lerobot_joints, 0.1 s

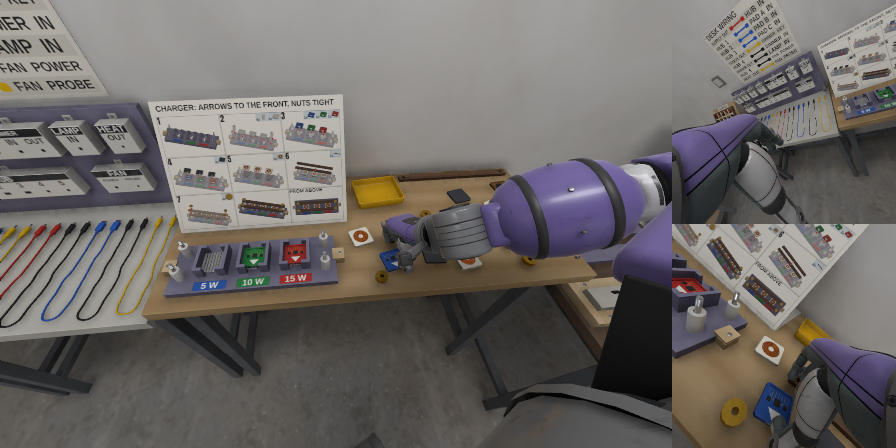R joints 88 90 -104 136 15 -56 91, 358 -324 28, 1 0 -100, 97 -24 1, 34, tips 15 13 109, 15 80 111, 6 44 74, -10 41 66. L joints 125 116 -45 138 113 -95 27, 240 360 377, 0 0 -100, -100 0 0, 96, tips 15 12 123, 21 -106 124, 4 -106 125, -13 -107 122. Torso joints 440. Base. Head -32 49. Camera 149 -41 501, 56 -35 -75, -53 -85 0
{"right_j1.pos": 88.2, "right_j2.pos": 89.5, "right_j3.pos": -103.8, "right_j4.pos": 136.4, "right_j5.pos": 15.4, "right_j6.pos": -56.0, "right_j7.pos": 90.6, "right_grip.pos": 35, "right_thumb_x.pos": 15.1, "right_thumb_y.pos": 13.4, "right_thumb_z.pos": 109.1, "right_index_x.pos": 15.2, "right_index_y.pos": 80.4, "right_index_z.pos": 110.7, "right_middle_x.pos": 6.2, "right_middle_y.pos": 43.7, "right_middle_z.pos": 73.9, "right_ring_x.pos": -10.0, "right_ring_y.pos": 40.6, "right_ring_z.pos": 66.0, "left_j1.pos": 125.0, "left_j2.pos": 115.8, "left_j3.pos": -45.3, "left_j4.pos": 137.7, "left_j5.pos": 112.5, "left_j6.pos": -94.6, "left_j7.pos": 27.3, "left_grip.pos": 100, "left_thumb_x.pos": 15.1, "left_thumb_y.pos": 12.0, "left_thumb_z.pos": 123.1, "left_index_x.pos": 21.1, "left_index_y.pos": -105.7, "left_index_z.pos": 124.2, "left_middle_x.pos": 4.0, "left_middle_y.pos": -106.2, "left_middle_z.pos": 125.3, "left_ring_x.pos": -12.5, "left_ring_y.pos": -106.9, "left_ring_z.pos": 121.5, "t1.pos": 440.2, "forward.pos": 0.0, "left.pos": 0.0, "turn_left.pos": 0.0, "pan.pos": -31.8, "tilt.pos": 48.7}

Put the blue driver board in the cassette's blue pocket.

{"right_j1.pos": 86.5, "right_j2.pos": 87.7, "right_j3.pos": -104.7, "right_j4.pos": 134.5, "right_j5.pos": 13.3, "right_j6.pos": -55.4, "right_j7.pos": 92.0, "right_grip.pos": 35, "right_thumb_x.pos": 15.0, "right_thumb_y.pos": 14.0, "right_thumb_z.pos": 109.6, "right_index_x.pos": 15.2, "right_index_y.pos": 80.3, "right_index_z.pos": 110.7, "right_middle_x.pos": 6.2, "right_middle_y.pos": 43.9, "right_middle_z.pos": 73.2, "right_ring_x.pos": -10.0, "right_ring_y.pos": 40.7, "right_ring_z.pos": 65.4, "left_j1.pos": 125.0, "left_j2.pos": 115.8, "left_j3.pos": -45.3, "left_j4.pos": 137.7, "left_j5.pos": 112.5, "left_j6.pos": -94.6, "left_j7.pos": 27.3, "left_grip.pos": 100, "left_thumb_x.pos": 15.1, "left_thumb_y.pos": 12.0, "left_thumb_z.pos": 123.1, "left_index_x.pos": 21.1, "left_index_y.pos": -105.7, "left_index_z.pos": 124.2, "left_middle_x.pos": 4.0, "left_middle_y.pos": -106.2, "left_middle_z.pos": 125.3, "left_ring_x.pos": -12.5, "left_ring_y.pos": -106.9, "left_ring_z.pos": 121.5, "t1.pos": 440.2, "forward.pos": 0.0, "left.pos": 0.0, "turn_left.pos": 0.0, "pan.pos": -31.6, "tilt.pos": 48.6}
